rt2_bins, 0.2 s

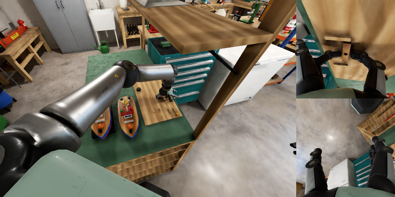R 379 -396 1179, 0 1 -100, 0 100 1, 126, tips 0 -75 145, 23 74 147, 0 74 147, -23 74 147. L 734 137 861, 26 8 -96, -57 82 -8, 20, tips 0 20 129, 23 -100 131, 0 -18 130, -23 -102 129. Base. Head 22 47. Camera 129 27 1512, 63 25 -74, 37 -93 0

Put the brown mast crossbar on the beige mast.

0 128 128 128 128 128 128 0 128 128 128 128 128 128 128 128 128 128 128 128 128 128 128 128 128 128 228 128 127 128 128 128 128 128 130 128 128 128 128 128 128 128 128 128
